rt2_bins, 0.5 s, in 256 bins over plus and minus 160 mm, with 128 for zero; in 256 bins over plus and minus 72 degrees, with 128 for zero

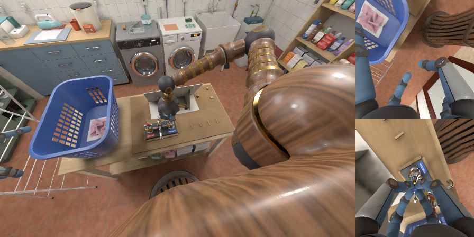R 499 -188 981, 0 0 -100, 0 100 0, 12, tips 0 -16 178, 15 0 178, -1 16 178, -17 0 178. L 383 414 1251, -2 -15 -99, -40 -90 15, 33, tips 0 27 179, 146 0 158, 0 -27 179, -146 0 157. Base. Head -28 58. Camera 96 -31 1657, 46 -25 -85, -47 -88 0

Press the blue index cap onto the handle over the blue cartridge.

0 128 128 119 128 128 128 255 128 128 128 128 128 128 128 128 128 128 128 128 128 128 128 128 128 128 211 128 128 128 128 128 128 128 128 128 128 128 128 128 128 128 128 128
